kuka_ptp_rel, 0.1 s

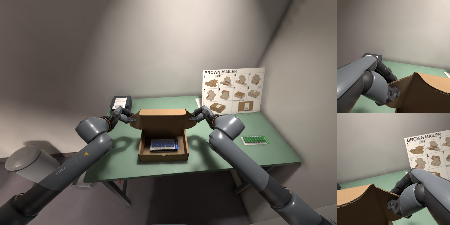R joints 6 38 -28 124 13 -53 87, 571 -122 179, 30 65 -70, 92 -39 4, 0, tips 17 38 123, 24 52 125, 6 52 124, -13 51 121. L joints 3 50 -25 125 17 -47 93, 567 168 181, 32 -64 -70, -91 -41 -4, 0, tips 17 -39 123, 24 -53 124, 6 -52 124, -13 -52 121. Torso joints 715. Base. Head -1 45. Camera 129 -1 653, 71 -1 -70, -1 -100 0

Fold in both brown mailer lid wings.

R: PTP_REL {A1 -0.60, A2 -2.43, A3 -1.00, A4 0.11, A5 -5.57, A6 -2.51, A7 3.45}
R: GRIP(0.1)
L: PTP_REL {A1 -0.38, A2 -2.82, A3 -1.00, A4 0.38, A5 -5.81, A6 -3.55, A7 3.63}
L: GRIP(0.1)
